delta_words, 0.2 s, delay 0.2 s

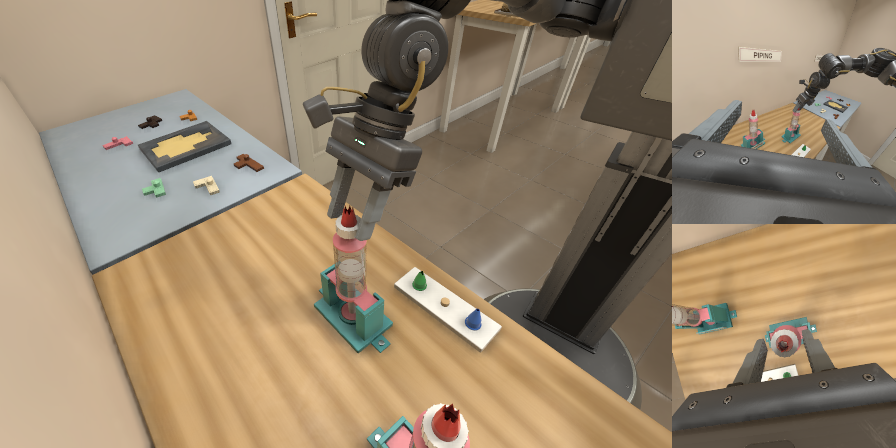R 2 312 357, -30 92 -24, -63 0 78, 49. L 458 77 175, -99 7 15, 16 9 98, 110. Base. Camera 536, -4 67 74, 100 6 0

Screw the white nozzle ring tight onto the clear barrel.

R left 1 down 3 near 1 tipaway 12 tipright 15 L near 1 B500500500
